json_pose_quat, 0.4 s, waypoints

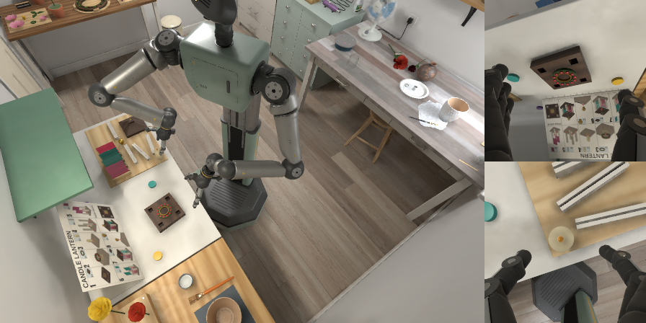R 240 -323 912, 29 -29 -91, -71 -71 0, 83, tips 0 -52 145, 23 102 129, 0 49 147, -23 102 129. L 413 11 971, 36 -36 -86, 76 65 4, 126, tips 0 76 145, 23 -74 147, 0 -74 147, -23 -74 147. Base. Camera 816 434 2105, -49 -22 -84, -45 89 3
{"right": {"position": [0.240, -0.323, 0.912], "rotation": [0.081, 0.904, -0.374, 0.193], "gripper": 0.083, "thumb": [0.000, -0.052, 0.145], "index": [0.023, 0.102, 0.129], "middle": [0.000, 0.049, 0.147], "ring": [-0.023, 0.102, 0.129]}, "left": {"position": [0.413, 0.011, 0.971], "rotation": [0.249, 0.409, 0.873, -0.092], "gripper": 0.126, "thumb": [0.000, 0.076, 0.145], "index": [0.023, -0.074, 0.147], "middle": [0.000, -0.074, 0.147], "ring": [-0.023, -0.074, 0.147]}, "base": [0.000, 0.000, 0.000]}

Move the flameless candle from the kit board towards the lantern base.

{"right": {"position": [0.247, -0.327, 0.895], "rotation": [0.080, 0.904, -0.372, 0.193], "gripper": 0.062, "thumb": [0.000, -0.041, 0.145], "middle": [0.000, 0.038, 0.147], "ring": [-0.023, 0.102, 0.130]}}
